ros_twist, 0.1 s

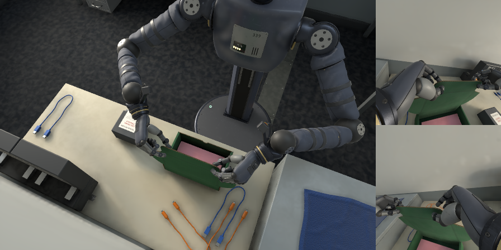R 590 -127 270, 10 85 -52, 99 -4 14, 8, tips 15 30 124, 15 63 125, 6 43 74, -9 40 66, -21 39 59. L 582 47 269, 15 -84 -52, -99 -10 -14, 0, tips 16 -35 123, 16 -57 124, 6 -43 73, -10 -40 65, -21 -39 59. Base. Camera 837 98 1082, -40 -21 -89, -40 91 -4

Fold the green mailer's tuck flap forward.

right_twist: {linear: {x: -0.001, y: 0.001, z: -0.006}, angular: {x: 0.00, y: 0.00, z: 0.00}}
right_gripper: {position: 0.008}
right_thumb: {thumb_x: 0.000, thumb_y: 0.000, thumb_z: 0.000}
right_index: {index_x: 0.000, index_y: 0.000, index_z: 0.000}
right_middle: {middle_x: 0.000, middle_y: 0.000, middle_z: 0.000}
right_ring: {ring_x: 0.000, ring_y: 0.000, ring_z: 0.000}
right_little: {little_x: 0.000, little_y: 0.000, little_z: 0.000}
left_twist: {linear: {x: 0.002, y: -0.004, z: -0.003}, angular: {x: 0.00, y: 0.01, z: 0.04}}
left_gripper: {position: 0.007}
left_thumb: {thumb_x: -0.007, thumb_y: 0.039, thumb_z: 0.015}
left_index: {index_x: -0.007, index_y: -0.054, index_z: 0.016}
left_middle: {middle_x: 0.000, middle_y: 0.000, middle_z: 0.000}
left_ring: {ring_x: 0.001, ring_y: 0.003, ring_z: 0.010}
left_little: {little_x: 0.000, little_y: 0.002, little_z: 0.013}
cmd_vel: {linear: {x: 0.000, y: 0.000}, angular: {z: 0.00}}
